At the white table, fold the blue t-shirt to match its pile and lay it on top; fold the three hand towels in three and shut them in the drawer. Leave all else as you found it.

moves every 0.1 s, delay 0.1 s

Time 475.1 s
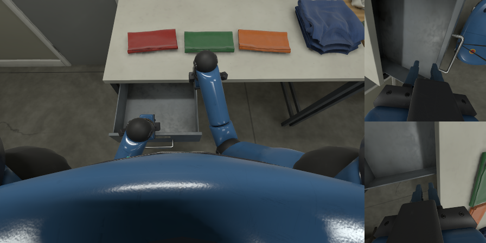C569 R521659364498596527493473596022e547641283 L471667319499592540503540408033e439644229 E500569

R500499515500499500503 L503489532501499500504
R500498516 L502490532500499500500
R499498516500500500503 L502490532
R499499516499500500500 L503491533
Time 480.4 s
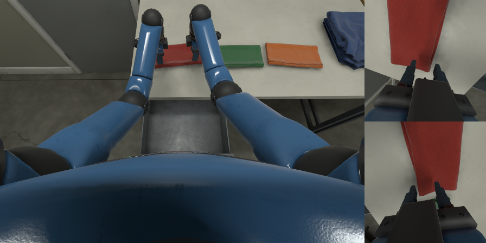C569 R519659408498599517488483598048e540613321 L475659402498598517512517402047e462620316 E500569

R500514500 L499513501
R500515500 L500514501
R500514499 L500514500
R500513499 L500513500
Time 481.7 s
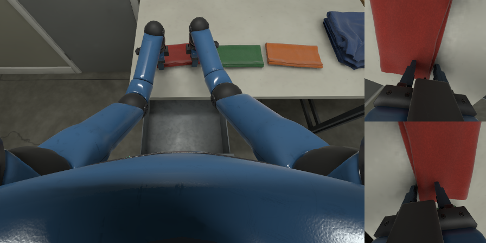C569 R519671408498599517488483598048e540614320 L475671403498598517512517402047e462621315 E500569

R500505500 L500502500
R500505501 L500503500
R500505501 L500504501
R500507501 L500504501
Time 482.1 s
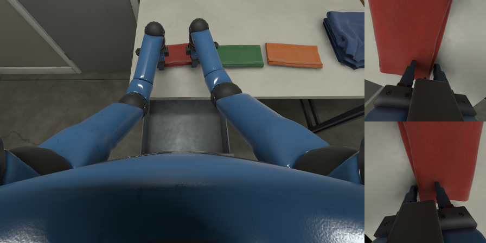C569 R519672408498598517488483598048e540614321 L475672403498598517512517402047e462621315 E500569

R500509501500500500493 L500504501500500500493
R500509502 L500504502
R500508503500500500486 L500504504499500500486
R499507505
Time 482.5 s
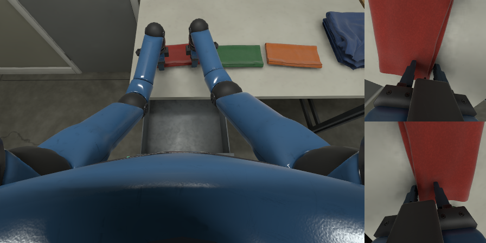C569 R519672410498598518488482598034e540613323 L475672404498598517512518402048e462620317 E500569

R500506503500500500490 L499503505500500500479
R500506504500500500490 L499503504
R500507502499500500493 L499504502499500500490
L499504502499500500490
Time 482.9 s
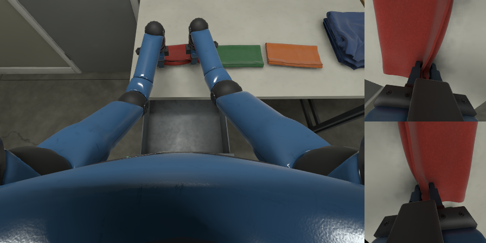C569 R518672411498598519488481597019e540612323 L475672406498598518512518402019e462620317 E500569

R500507501498500500492 L499505502499500500492
R500507502 L499505503
R500507501498500500492 L499505503499500500492
R500507502 L499505503
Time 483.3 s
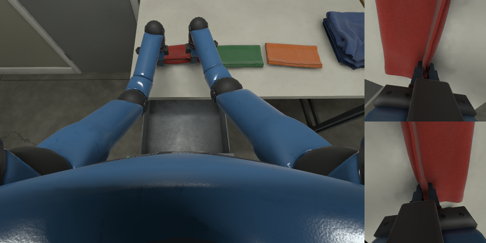C569 R518672412497598518488481598015e539610324 L475672407498598518512518402015e462619318 E500569

R500507502499500500493 L499505504499500500492
R500508503499500500493 L499505504499500500492
R500507503499500499493 L499505504499500500493
hold
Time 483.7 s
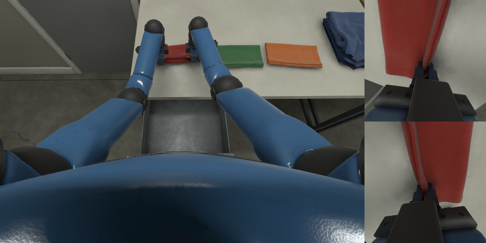C569 R518672413498598519488481598014e539609325 L475671408498598518512518402014e462617319 E500569

hold
hold
R501508500
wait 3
R500507501 L499505501500500501500
R500503501500500501500 L499501500501500501500
R501497500502500501500 L499496500503499501500
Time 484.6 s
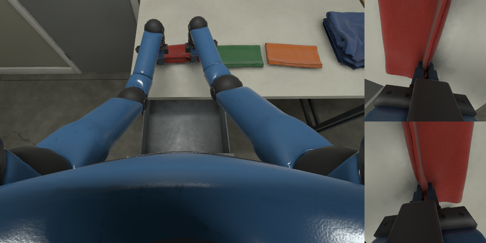C569 R518672413498598519488481597014e539609325 L475671408498598519512519402014e462618318 E500569

R501489499504500501500 L499489499505499501500
R501481498506500501500 L500481497506500502500
R501477496507500501500 L500477495507501502500
R502476494507500500500 L500476495508501501500
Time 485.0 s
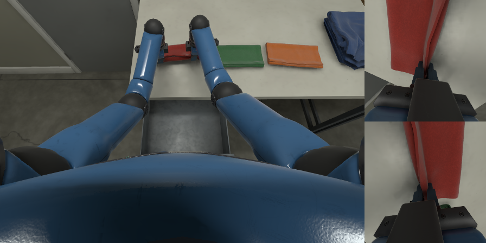C569 R518666411496597526488474596014e541616318 L475665406496596526512526404013e462623312 E500569

R503476494507501500500 L502477495507501501500
R504477494507502501500 L503478496507501501500
R504478494507502501500 L503478497507501501500
R505479493507502500500 L504479495506501501500
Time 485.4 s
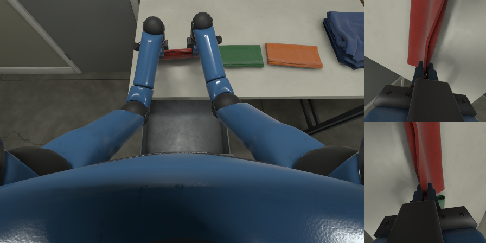C569 R520655409495593536491464593014e542623312 L476655404495593537510537408013e462627308 E500569

R505480491506501500500 L504479494506502501500
R504481490506501501500 L504481493506502500500
R504483489506502500500 L504482491506501500500
R504484487505502500500 L504483489505501501500
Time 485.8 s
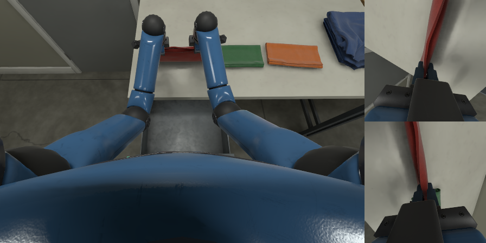C569 R521647405495589545493455589013e543627307 L477646401496589546507546411013e463629304 E500569

R505484486505501500500 L504484487505502501500
R505485484505501500500 L504484487505502500500
R505485482505502500500 L504486485505501500500
R505486482505502500500 L504486484505501500500
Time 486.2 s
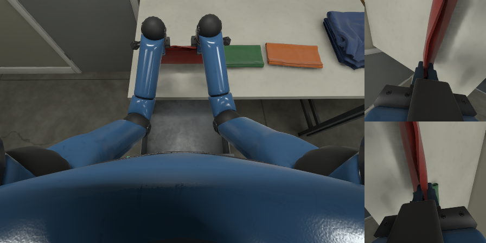C569 R523640398496585552495448585013e544632301 L479639396497585553505553415013e463633299 E500569

R504488483504501500500 L504488484504501500500
R504491484503501500500 L504490486503501501500
R503493488502501500500 L503494489502501501500
R502496491501501500500 L502496492
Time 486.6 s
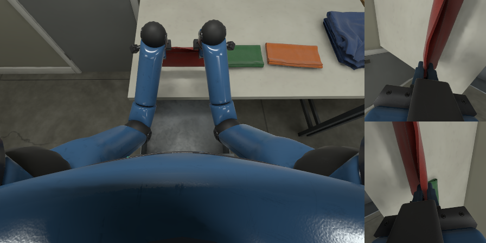C569 R525635391497582557497443582013e545635296 L481634389497582558503558418013e464635295 E500569

L501498496501500500500
R501500499
hold
hold
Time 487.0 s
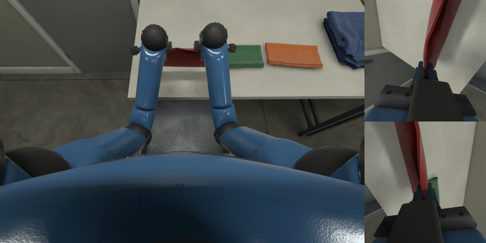C569 R526634389498582557497443582013e545635295 L482633388497581558503559419013e464636294 E500569

hold
hold
hold
R500499493501500500500 L500500494
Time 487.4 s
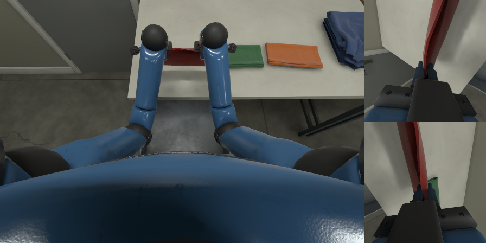C569 R526634389498582557497443582013e545635295 L482633388497581558503559419013e464636294 E500569

R501499486502501500500 L501500487501501500500
R503499479503501500500 L502499480502502499500
R503499474503501500500 L503499474502501499500
R503499472502501500500 L503500473502501500500
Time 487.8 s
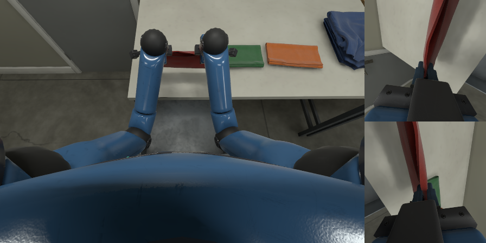C569 R527634382498580560498440580013e546639288 L482633381499580560502560420013e463639287 E500569

R503500473502501499500 L502501474
R502501474 L502501476500501500500
R502501475500501500500 L502502476500501500500
R502501476 L502502476
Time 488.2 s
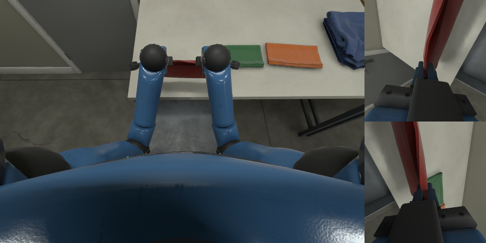C569 R528634371499579562499438579013e548643278 L483634370500579561501561421013e461642279 E500569

R502501476 L502502477
R502504476499500500500 L501505477499500500500
R502508476498500500500 L501509476498500500500
R501513475497500500500 L501514475496500500500
